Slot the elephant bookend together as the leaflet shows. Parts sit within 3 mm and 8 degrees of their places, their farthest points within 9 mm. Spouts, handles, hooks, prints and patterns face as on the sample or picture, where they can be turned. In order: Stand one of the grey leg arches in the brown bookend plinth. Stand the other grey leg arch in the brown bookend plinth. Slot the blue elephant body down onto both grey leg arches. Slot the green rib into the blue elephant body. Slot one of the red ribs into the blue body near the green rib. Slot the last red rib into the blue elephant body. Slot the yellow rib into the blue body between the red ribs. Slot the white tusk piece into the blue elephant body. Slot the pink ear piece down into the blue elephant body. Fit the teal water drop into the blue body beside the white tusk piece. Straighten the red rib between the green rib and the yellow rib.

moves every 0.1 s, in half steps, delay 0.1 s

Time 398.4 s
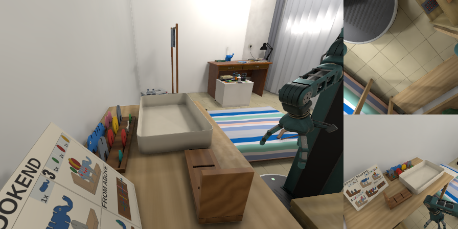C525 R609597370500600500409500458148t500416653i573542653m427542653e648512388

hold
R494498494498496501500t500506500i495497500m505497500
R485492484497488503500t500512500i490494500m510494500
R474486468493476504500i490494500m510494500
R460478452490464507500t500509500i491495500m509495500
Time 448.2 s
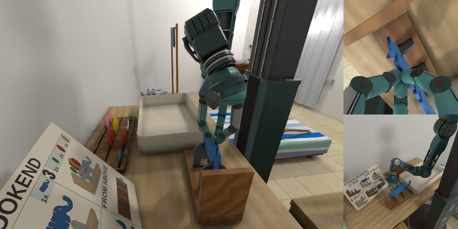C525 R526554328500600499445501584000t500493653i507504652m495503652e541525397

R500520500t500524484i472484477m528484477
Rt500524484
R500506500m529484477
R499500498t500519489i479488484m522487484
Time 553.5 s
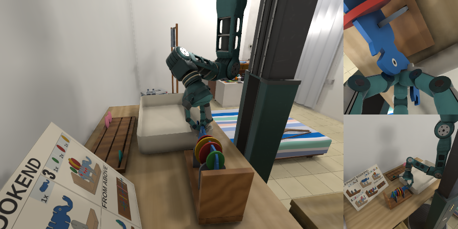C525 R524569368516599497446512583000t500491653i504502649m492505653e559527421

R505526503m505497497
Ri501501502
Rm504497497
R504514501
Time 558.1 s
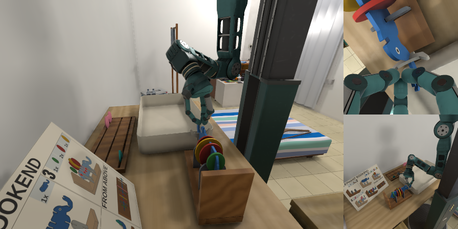C525 R525561369518598492447517583011t500486652i512507652m488507652e559527421

R468474518502516501500t500486500i513508500m486508500
R442484535504532501500m491505500
R420498547504544501500i504502500m496502500
R409510553506550500500
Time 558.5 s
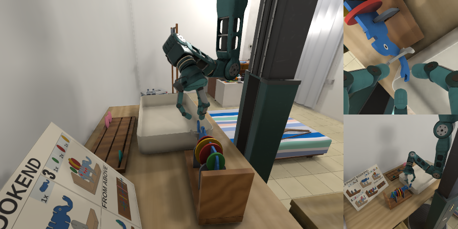C525 R516557374516598490461515591039t500473652i524514652m476514652e556527418

R406514554506550500500
R404514555507550502500
R404516555507552502500
R406516554507552502500t500501500i499500500m501500500
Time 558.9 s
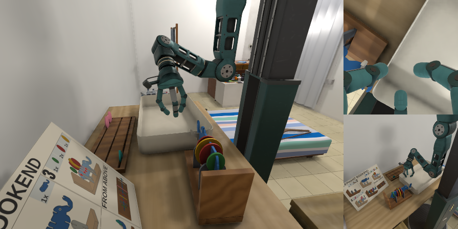C525 R493560387512599489501511599040t500472652i524514652m476514652e549528415

R406516554509550501500
R404516555509550501500
R404516555507552502500
R406514554507552502500
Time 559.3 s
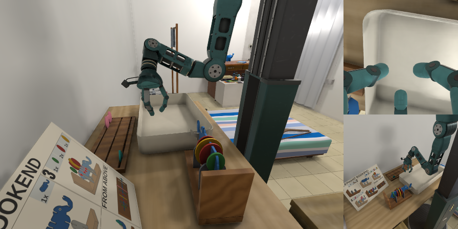C525 R476563397508599490533507594038t500473652i524514652m476514652e538527416

R406514554507552502500
R406516554507550504500
R406516554507550504500
R405514552507552502500
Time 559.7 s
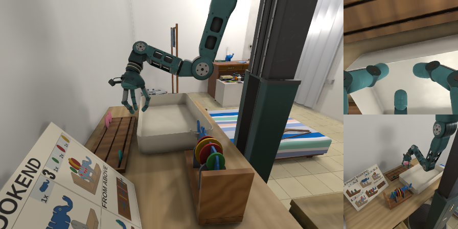C525 R453567410504600492569503572038t500473652i524514652m476514652e527524419

R403514553507552502500
R403516553507550502500
R403516553507550502500
R405516552507550502500
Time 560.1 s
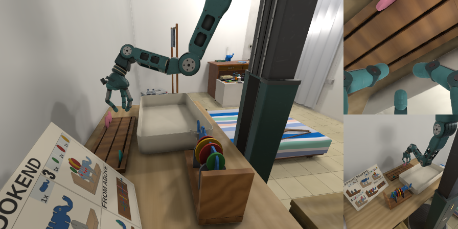C525 R433570422502600495591500542038t500473652i524514652m476514652e513519421

R412514548507548502500
R424516540507542502500
R449522526505528503500
R474524512503514503500
